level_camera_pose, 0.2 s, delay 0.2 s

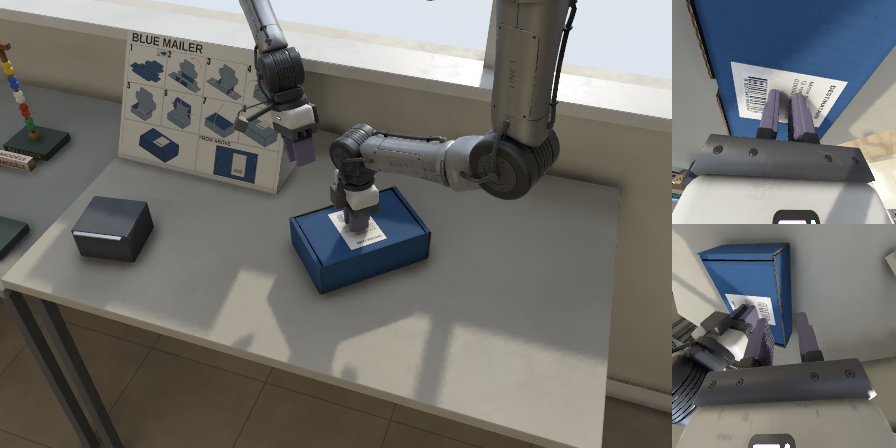R -84 816 1060, 17 94 -30, -46 34 82, 30. L 24 908 969, 1 100 0, 39 0 -92, 15. Base. Camera 1778, -1 69 73, 100 2 0
R479704515517594470454534582030 L506727492501600500539500408015 B500500500

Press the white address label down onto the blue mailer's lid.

R479704515517594470454535582030 L506728492501600500539500408015
